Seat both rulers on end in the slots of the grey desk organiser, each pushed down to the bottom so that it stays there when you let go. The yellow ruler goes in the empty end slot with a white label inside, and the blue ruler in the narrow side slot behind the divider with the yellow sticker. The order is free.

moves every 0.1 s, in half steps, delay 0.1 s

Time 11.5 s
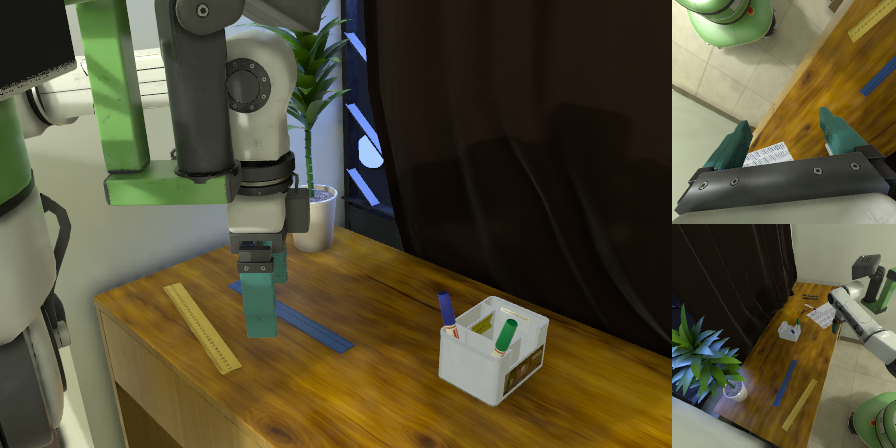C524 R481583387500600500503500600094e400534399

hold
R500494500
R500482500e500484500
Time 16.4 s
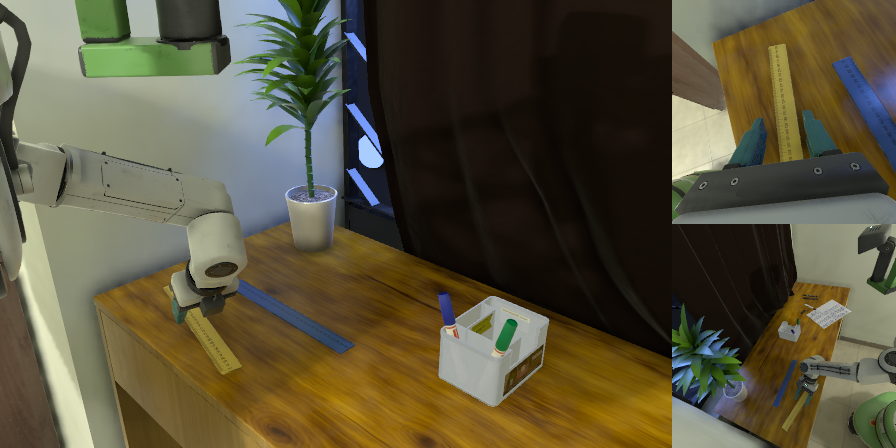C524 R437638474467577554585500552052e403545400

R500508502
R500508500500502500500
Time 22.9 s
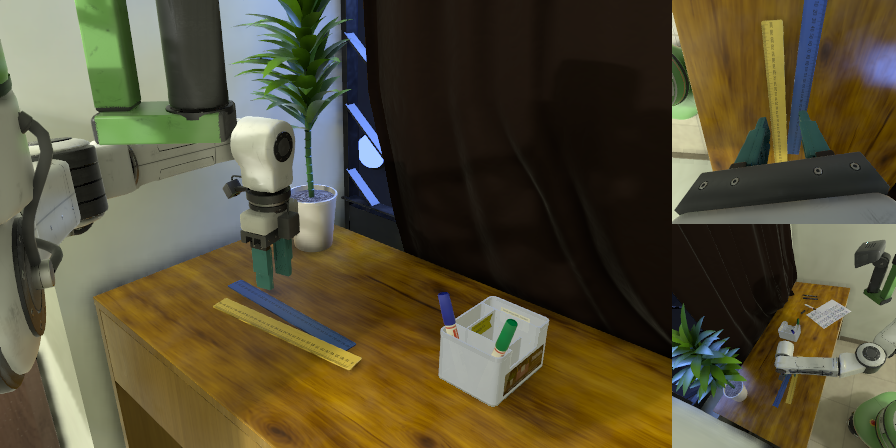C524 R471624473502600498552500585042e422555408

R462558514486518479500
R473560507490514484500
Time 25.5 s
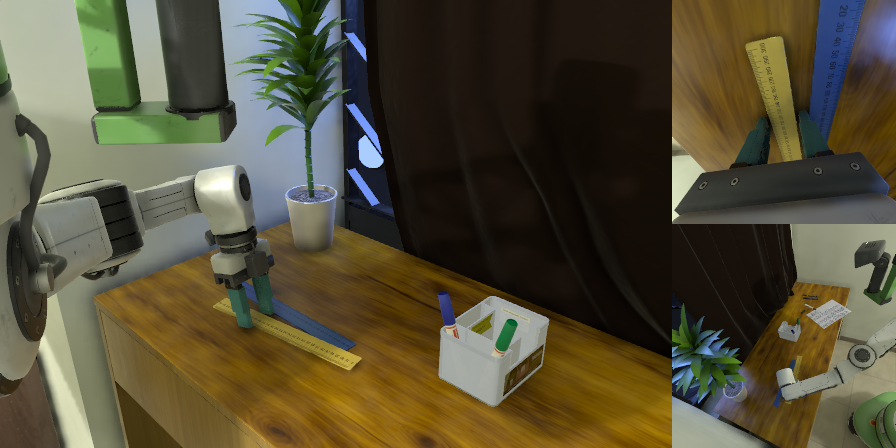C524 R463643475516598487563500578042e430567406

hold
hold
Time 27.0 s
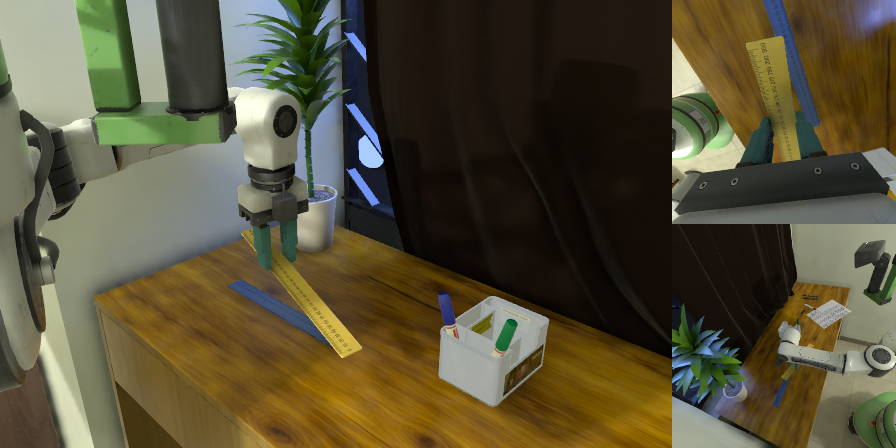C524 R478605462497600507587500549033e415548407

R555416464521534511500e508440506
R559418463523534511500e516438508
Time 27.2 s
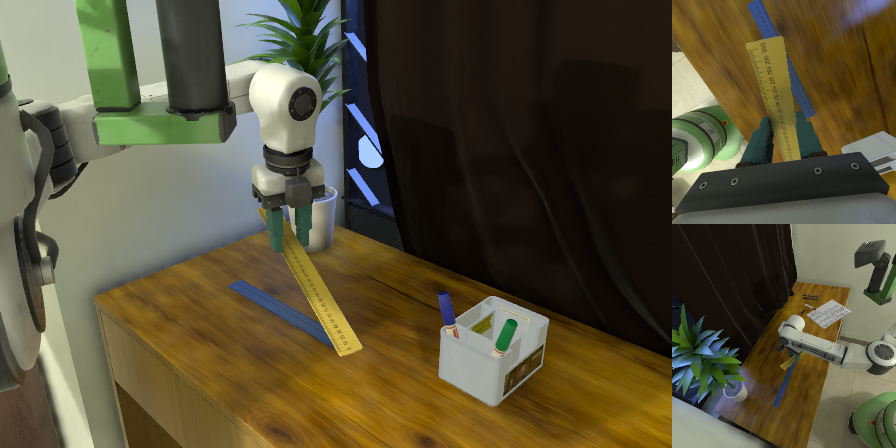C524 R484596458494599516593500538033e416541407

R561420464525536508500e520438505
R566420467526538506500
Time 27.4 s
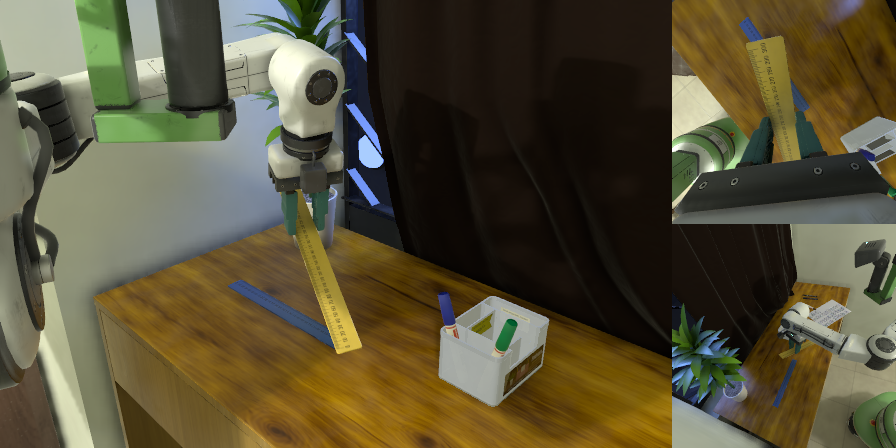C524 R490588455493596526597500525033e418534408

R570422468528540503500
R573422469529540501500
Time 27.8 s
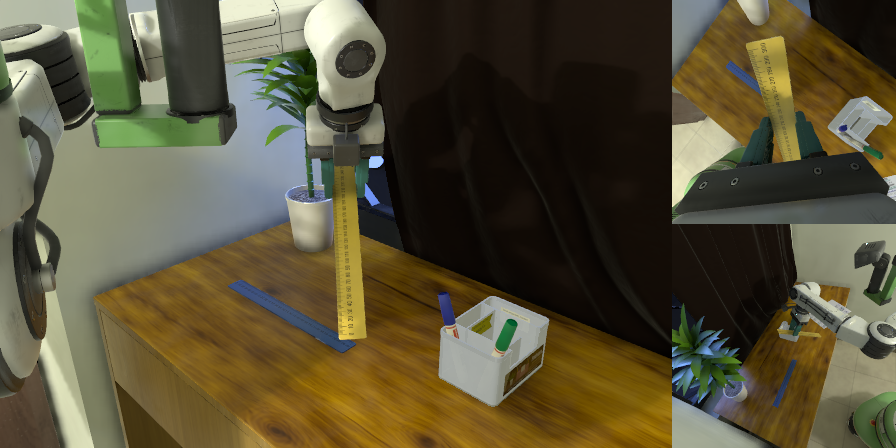C524 R505572448502589546600500497033e423525408

R542464487518522498500
R529476491512516499500
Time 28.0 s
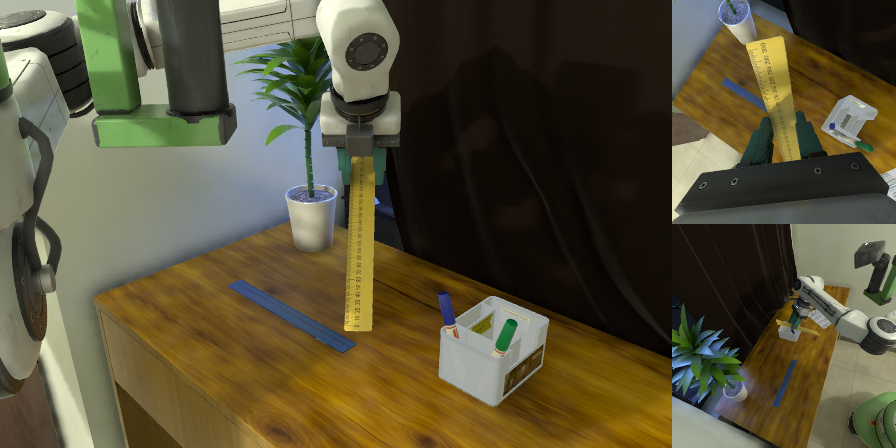C524 R510568447506585552599500488033e424523408

R516488496
R504496499502502500500
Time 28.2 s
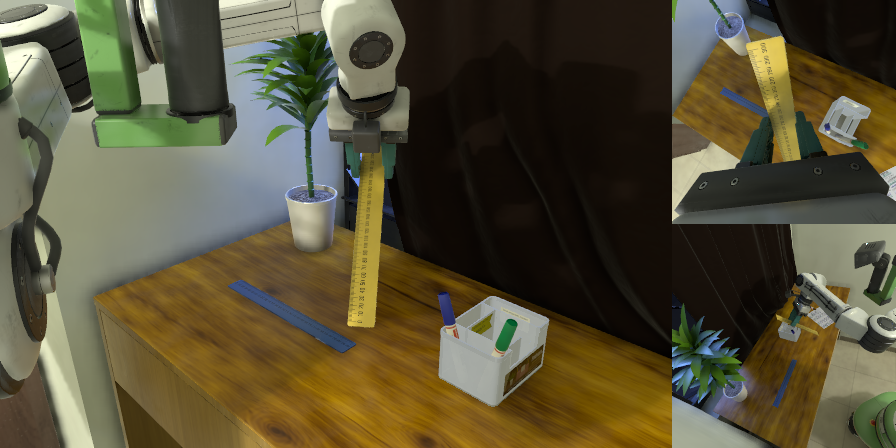C524 R512566447508584554599500484033e425522408

hold
hold
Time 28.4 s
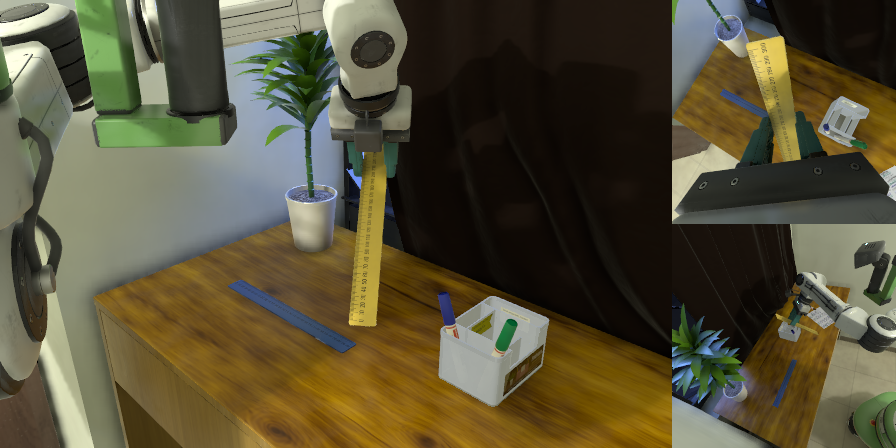C524 R512566447509584554599500484033e425522408

R520488497506510499500e504486499
R541472492514520497500e510482500
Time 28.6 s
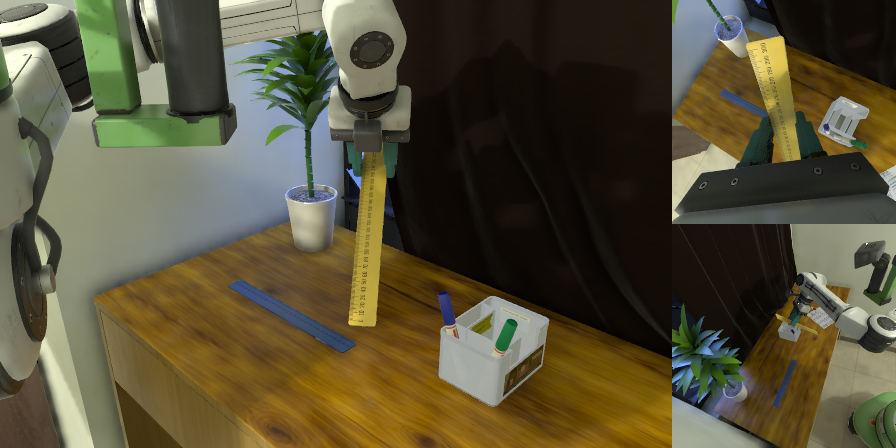C524 R513566447509583554599500483033e425522408

R563460488523530492500e515486500
R578456489528536489500
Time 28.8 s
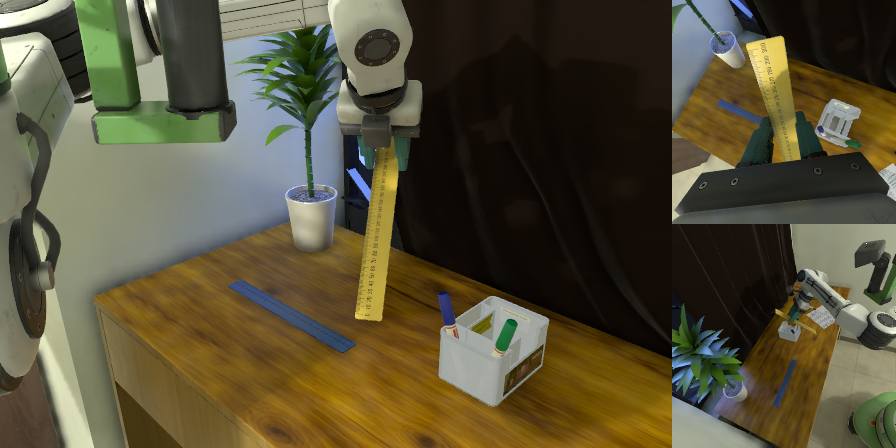C524 R518563446515580559597500474033e426520408

R584458491530540488500
R587464495528540487500
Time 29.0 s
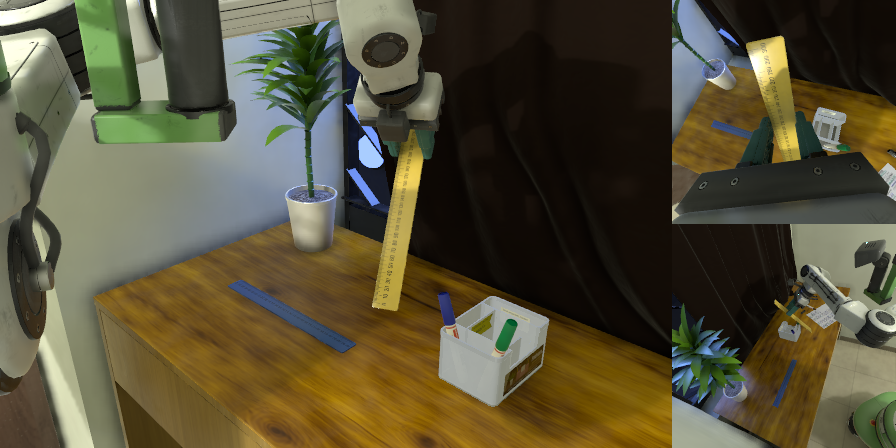C524 R527558445527572564592500461033e428519408

R586472497525538484500
R581480501524536482500
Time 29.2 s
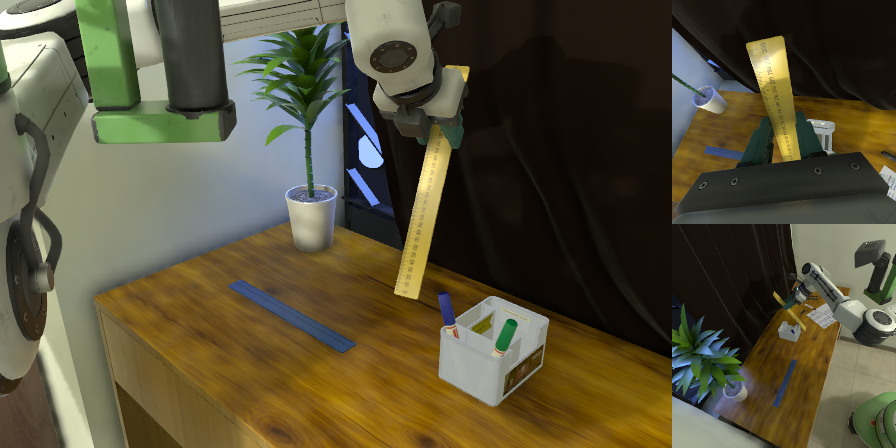C524 R539554444543562566584500445033e431521409

R577490503522534482500
R574496506518532483500e512530505
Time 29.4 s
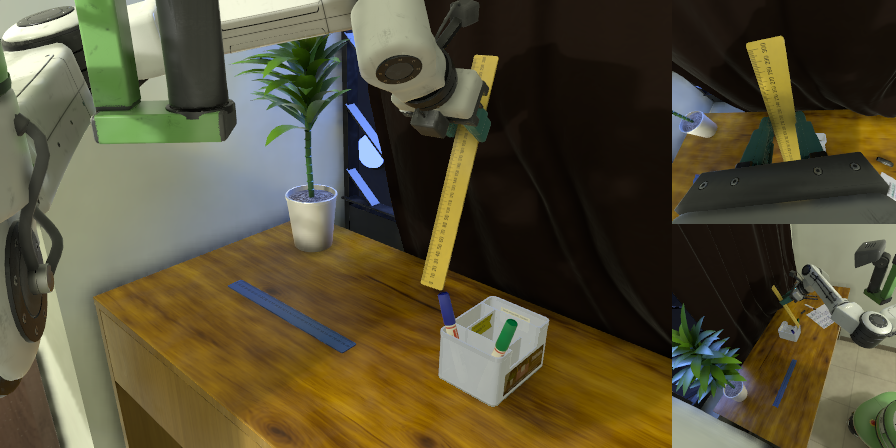C524 R547552445555553564576500435033e432525410

R572504509517530484500e518536506
R569510512516528482500
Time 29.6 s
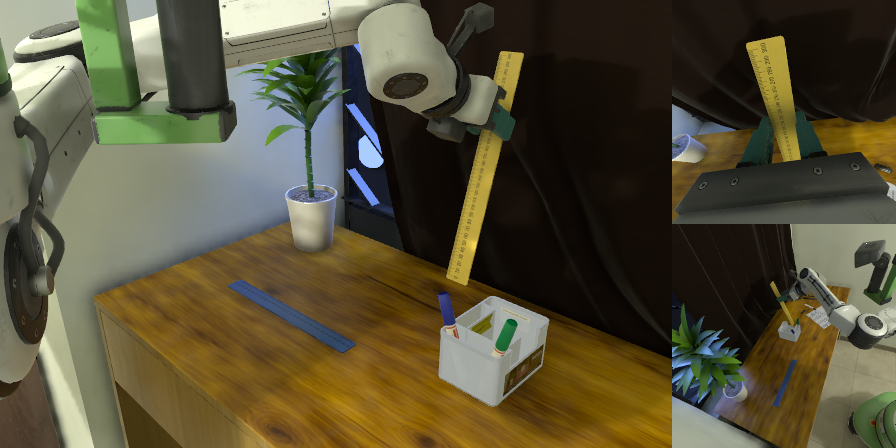C524 R553552446563547562570500429033e433526410

R567524514514528482500
R563534513510526483500
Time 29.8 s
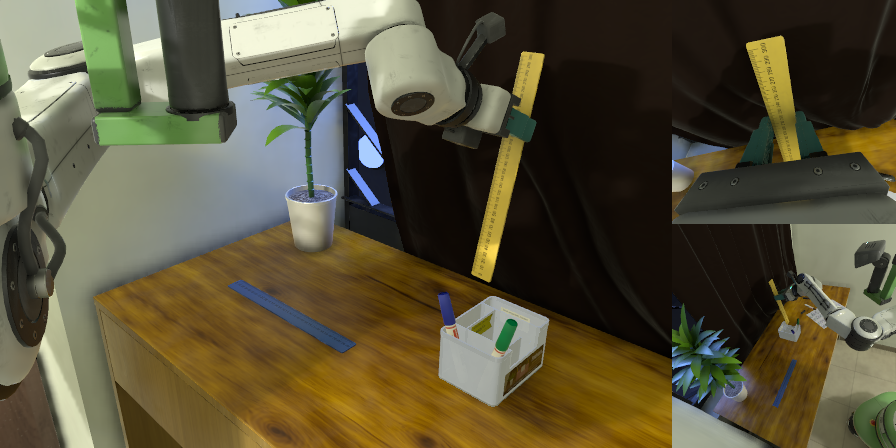C524 R563555447574538556560500420033e436534411

R548544513506516490500
R533550508
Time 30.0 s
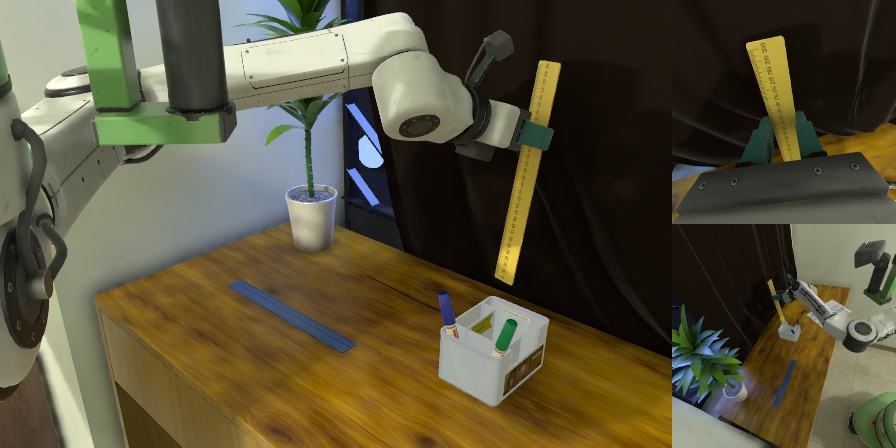C524 R568559449579533551554500416033e439539412

R516548506
R504546501
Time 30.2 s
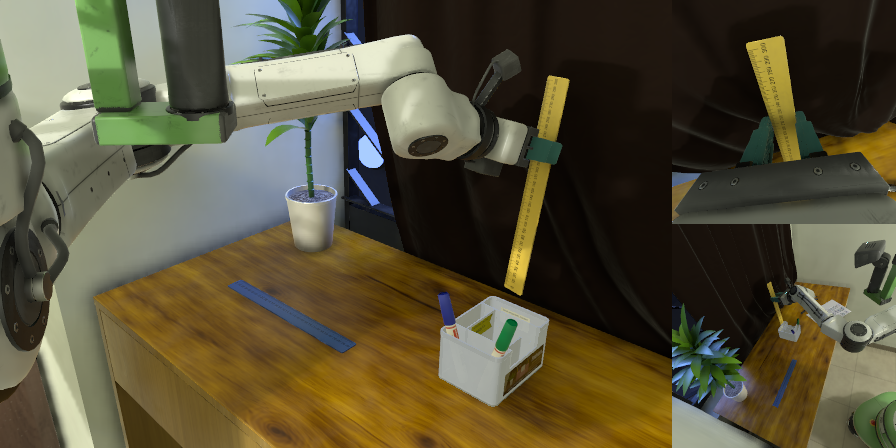C524 R571565449579533551554500416033e441542412

R498544500
R498546500
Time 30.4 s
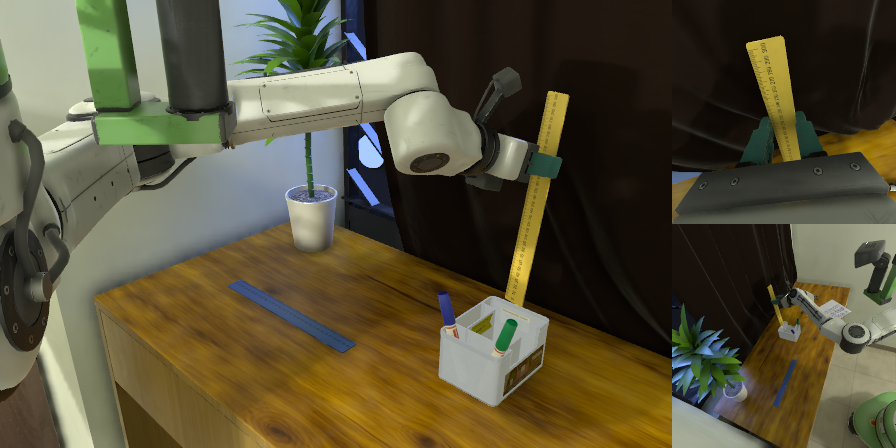C524 R570568449579533551554500416033e441544411

R498554499
R497562497
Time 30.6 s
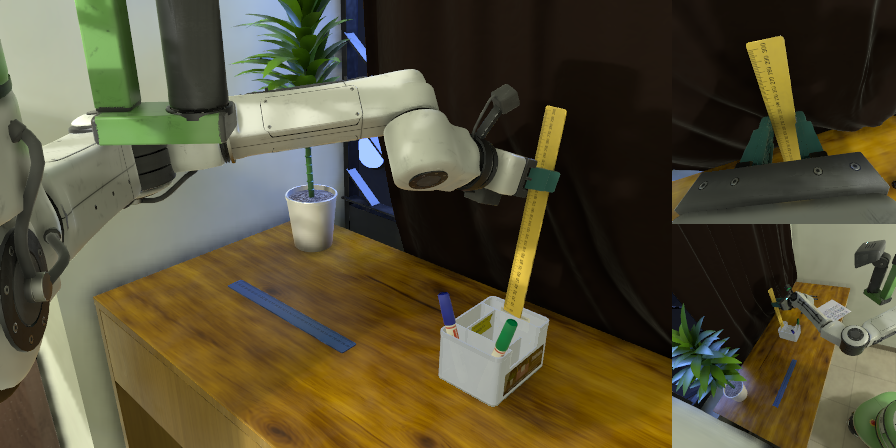C524 R570575449579533551554500416033e441550411

R497560497
R498550499
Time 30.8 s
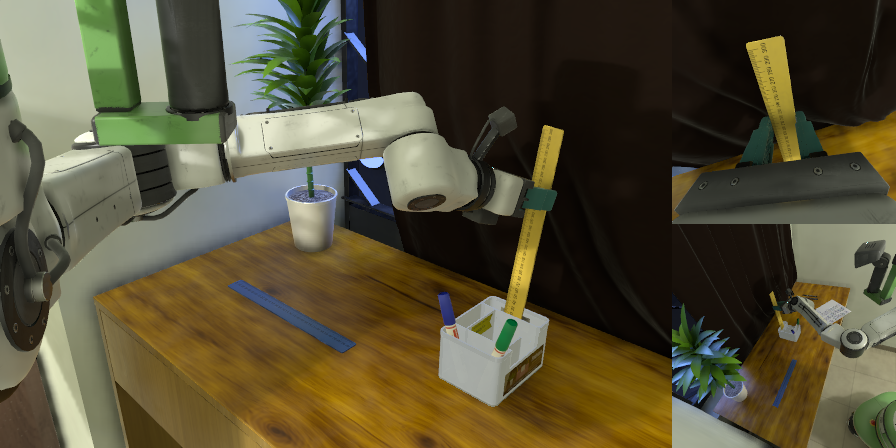C524 R570582449579533551554500416033e441555410

R498538499
R498526499
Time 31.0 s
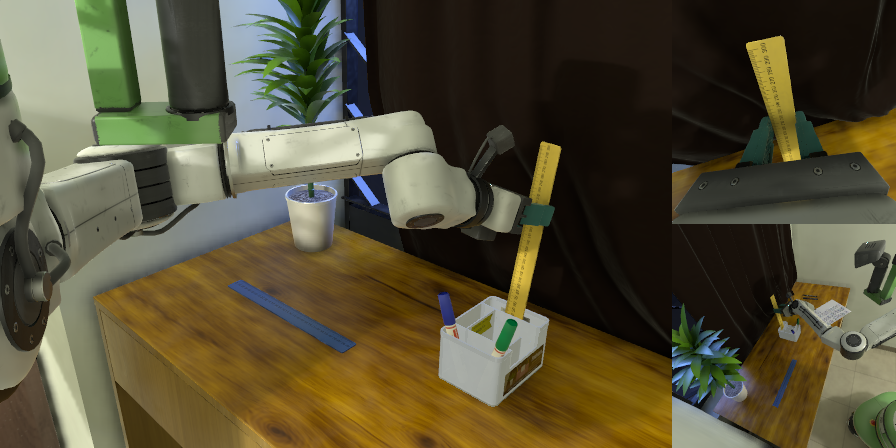C524 R570586449579533551554500416033e441558410

R498514499
hold
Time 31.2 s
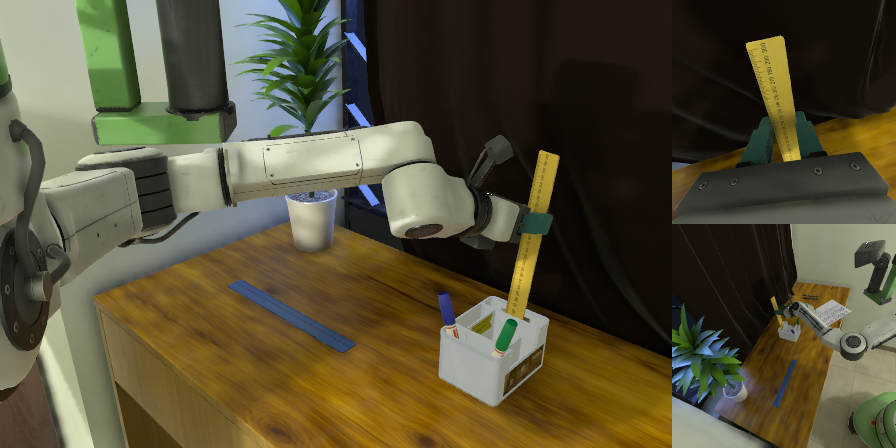C524 R570588449579533551554500416033e441559409

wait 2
R500500500
R500506500
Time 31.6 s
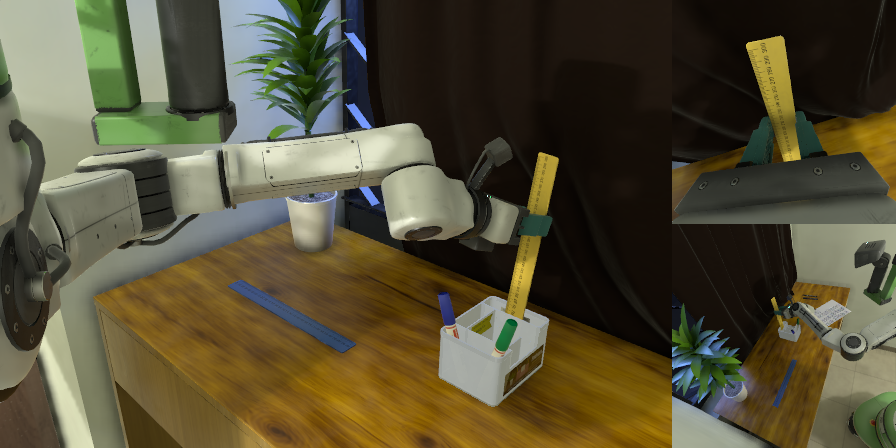C524 R570588449579533551554500416033e441559409

R500510500
R500510498
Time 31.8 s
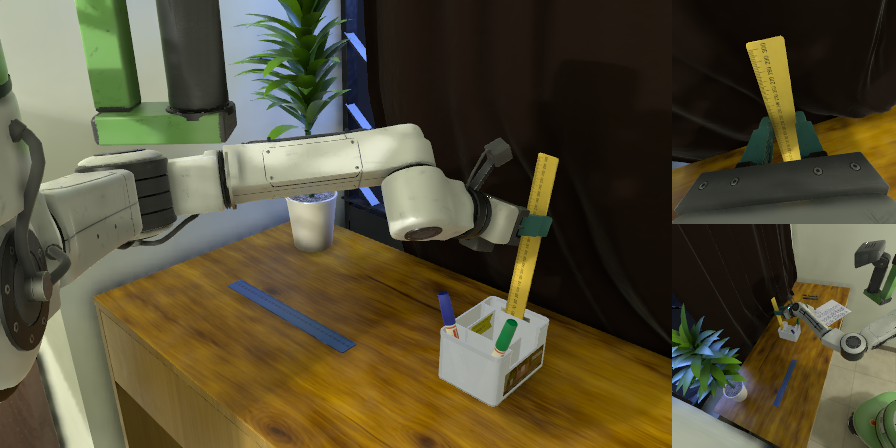C524 R570589449579533551554500416033e441560409

R500510498
R500510500
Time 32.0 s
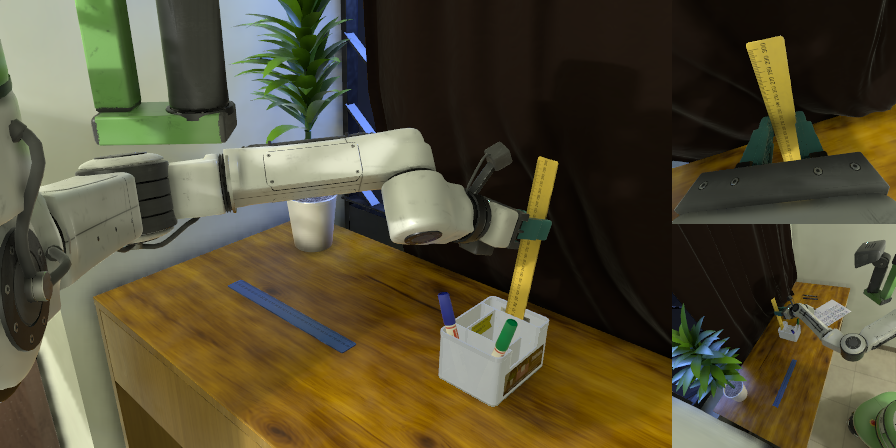C524 R570590449579533551554500416033e441561409

R500500500
hold
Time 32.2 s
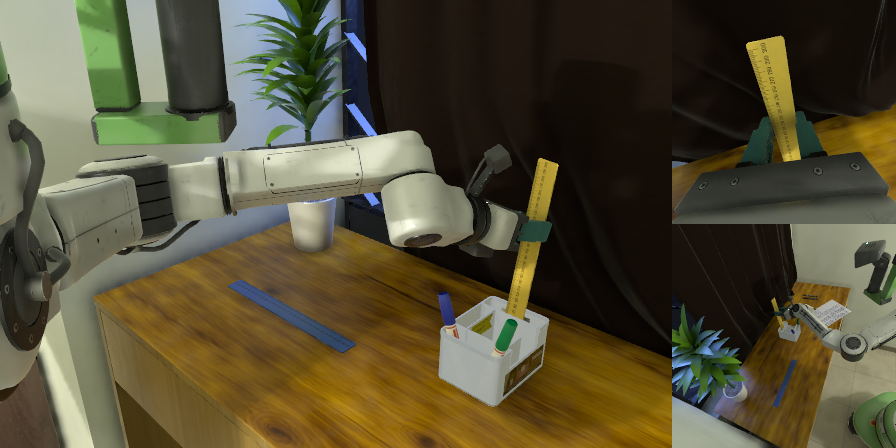C524 R570590449579533551554500416033e441561409

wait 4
R500498500500500500519
hold
hold
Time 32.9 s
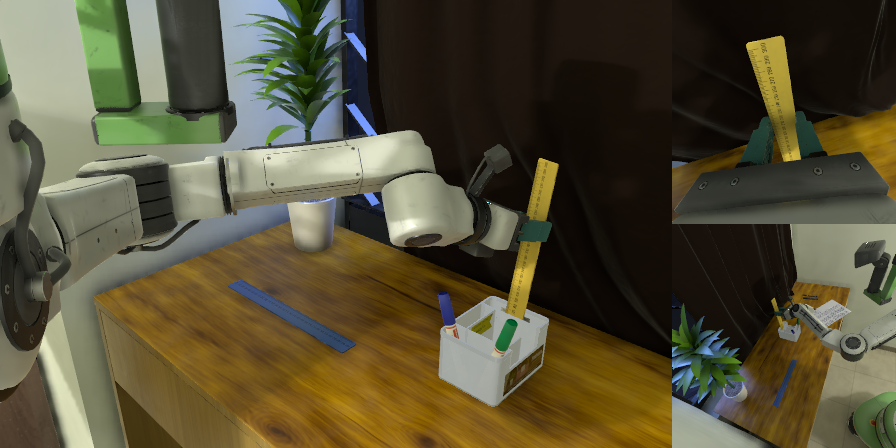C524 R570590449579533551554500416033e441561409

hold
hold
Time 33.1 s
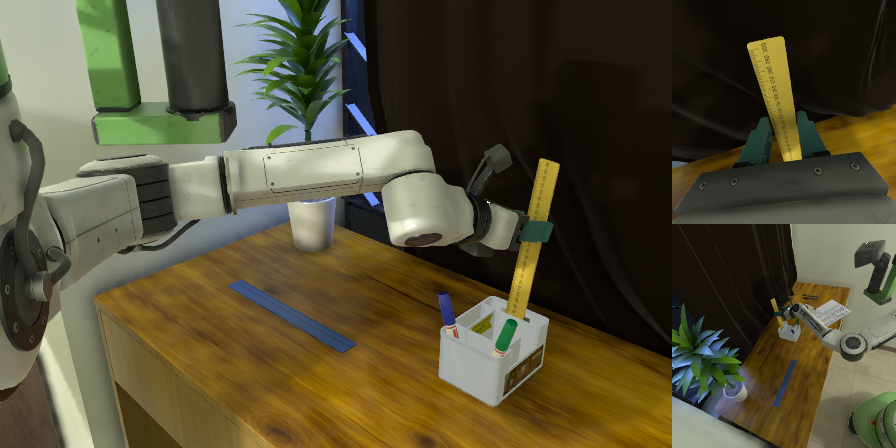C524 R570590449579533551554500416042e441560409

hold
hold
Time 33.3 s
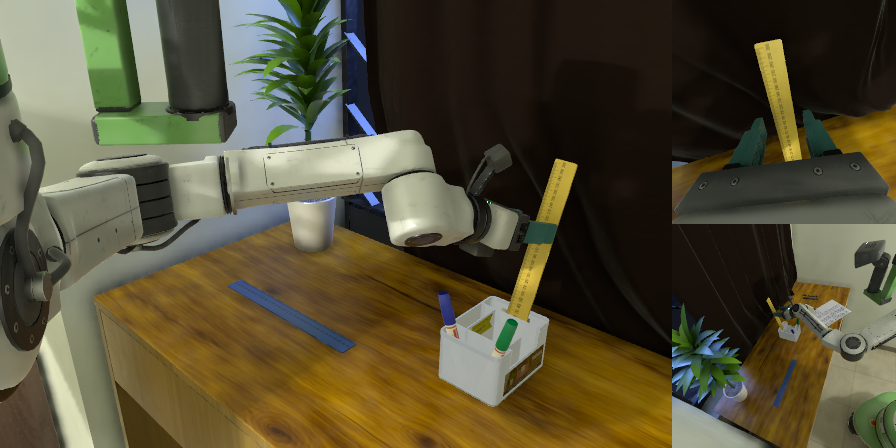C524 R570590449579533551554500416052e441560409

hold
hold
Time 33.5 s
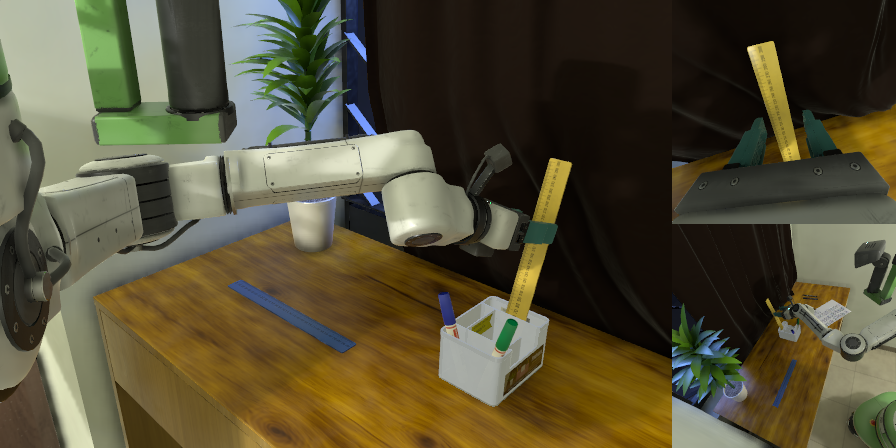C524 R570590449579533551554500416052e441560409

R478494487
R455488478500496500500
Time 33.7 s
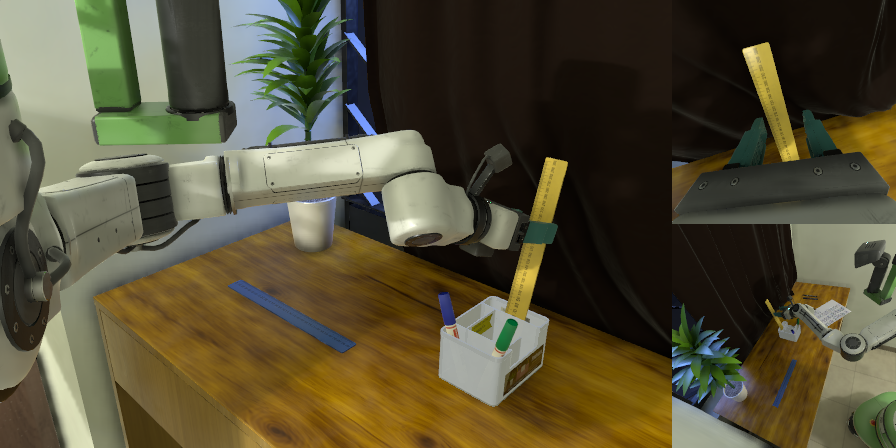C524 R569590448579533551554500416052e439561409

R434488490497482505500
R420494512492466510500
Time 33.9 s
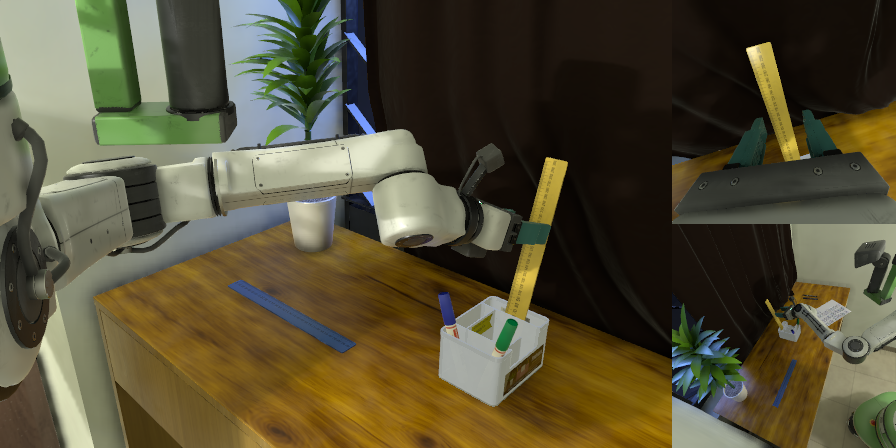C524 R565589446579533552555500417052e436561408

R419506549488452511500
R427518580486446512500
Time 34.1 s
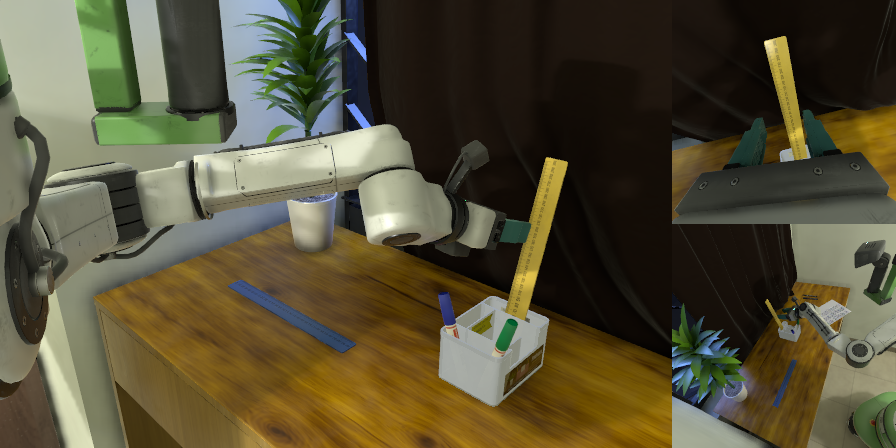C524 R554588448568538563568500427052e431563407

R433526593484444512500
R431528594483444513500
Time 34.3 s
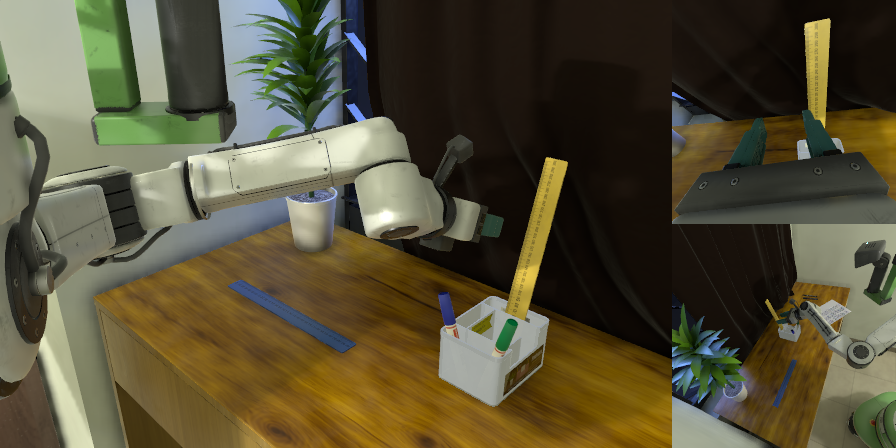C524 R547591458552545573581500442052e434563408

R425532589482442511500
R421536581481442507500
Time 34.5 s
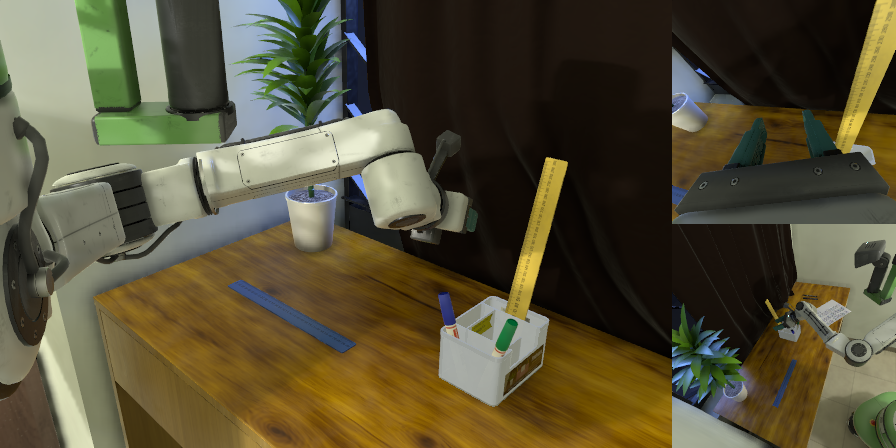C524 R541593465539550577589500455052e435563408

R417538572481442505500
R412540561480442503500
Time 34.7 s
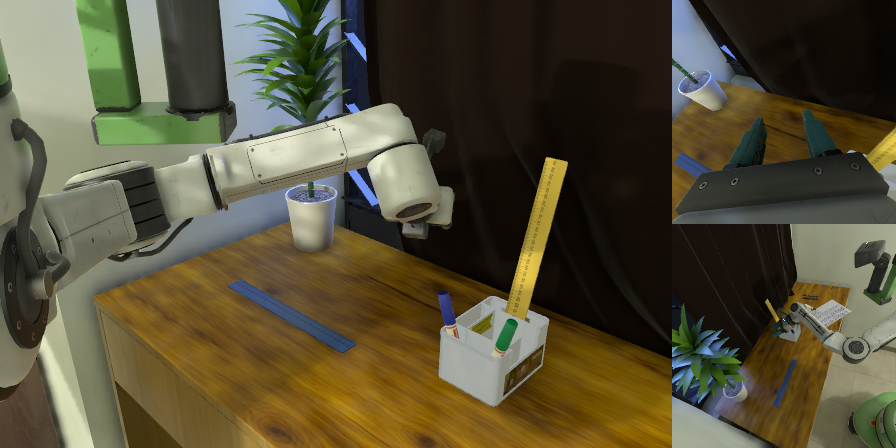C524 R533597474521556580597499475052e439563408

R407542548480442501500
R402546537480442501500
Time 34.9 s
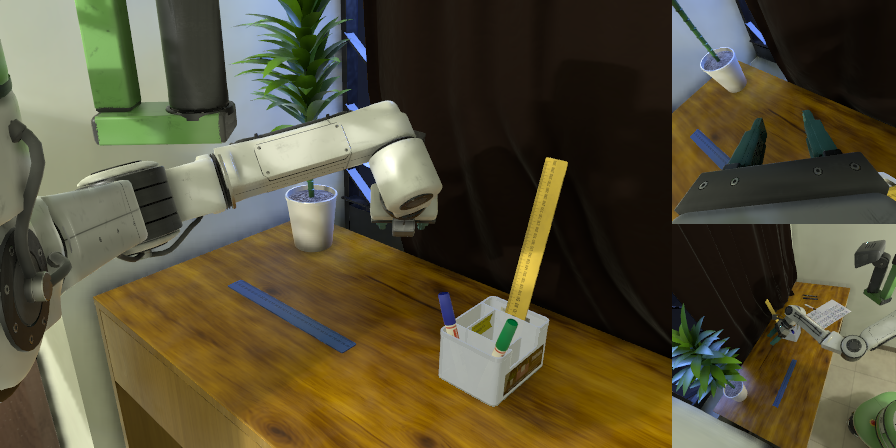C524 R521603482499564577600499502052e443563408

R401548523481444499500
R400552511483446496500
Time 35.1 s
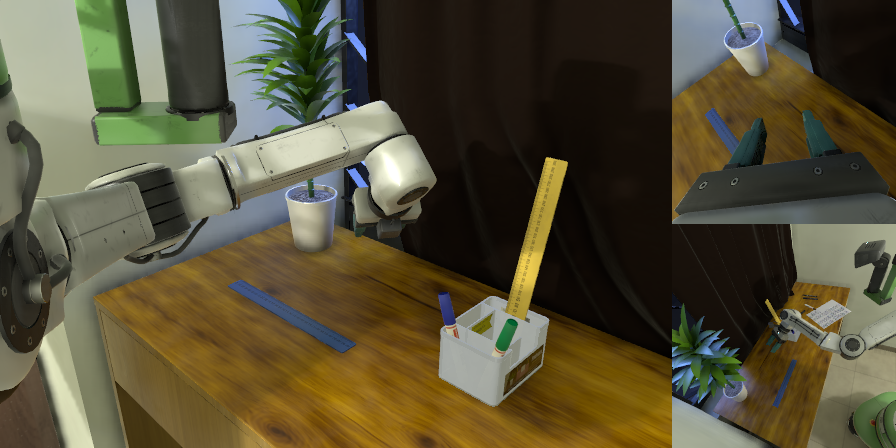C524 R510608485484570570597500523052e444564408

R401556498484448494500
R406560488485452491500
